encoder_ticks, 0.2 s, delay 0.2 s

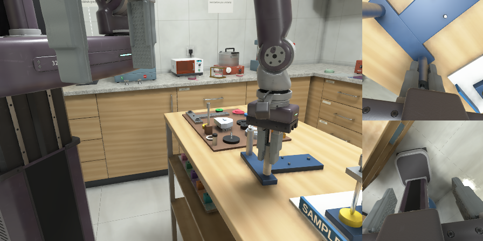R joints -8 10 1 139 0 30 8, 315 -152 1165, 0 0 -100, 0 -100 0, 94. L joints -2 64 1 105 0 10 75, 447 172 927, 1 0 -100, 96 -29 1, 17. Torso joints 879. Base. Camera 489 -351 1187, -42 85 -33, 90 44 -3
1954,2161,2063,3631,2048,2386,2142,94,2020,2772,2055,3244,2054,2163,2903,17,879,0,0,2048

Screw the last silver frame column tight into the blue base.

1955,2161,2063,3630,2048,2386,2141,94,2019,2778,2058,3239,2047,2159,2880,0,879,0,0,2048
